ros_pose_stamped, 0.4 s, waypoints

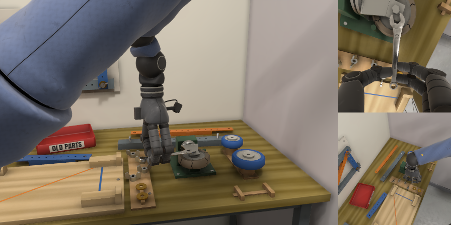R 391 -586 67, -11 3 -99, -99 -11 11, 6, tips 0 -15 158, 15 13 159, -15 13 159. Base. Camera -316 -415 434, 91 -28 -30, -30 -96 -2
pose: {position: {x: 0.3912, y: -0.5862, z: 0.0666}, orientation: {x: 0.745, y: -0.665, z: -0.050, w: 0.027}}
gripper: {position: 0.0056}
thumb: {thumb_x: 0.0000, thumb_y: -0.0151, thumb_z: 0.1575}
index: {index_x: 0.0152, index_y: 0.0131, index_z: 0.1591}
middle: {middle_x: -0.0152, middle_y: 0.0129, middle_z: 0.1593}
base: {forward: 0.0000, left: 0.0000, turn_left: 0.000}

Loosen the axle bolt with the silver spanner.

pose: {position: {x: 0.3917, y: -0.5929, z: 0.0608}, orientation: {x: 0.746, y: -0.664, z: -0.049, w: 0.030}}
gripper: {position: 0.0000}
thumb: {thumb_x: 0.0000, thumb_y: -0.0003, thumb_z: 0.1484}
index: {index_x: 0.0152, index_y: -0.0007, index_z: 0.1505}
middle: {middle_x: -0.0152, middle_y: -0.0001, middle_z: 0.1523}
